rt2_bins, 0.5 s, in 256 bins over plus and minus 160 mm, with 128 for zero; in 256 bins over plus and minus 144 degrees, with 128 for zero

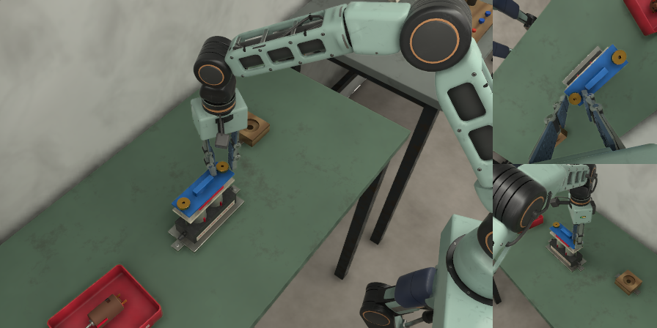R 582 -79 1006, 0 0 -100, 78 63 0, 33. Base. Camera 333 531 1841, 19 -59 -79, -95 -31 1

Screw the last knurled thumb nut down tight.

0 128 128 128 128 128 151 224 128 128 128
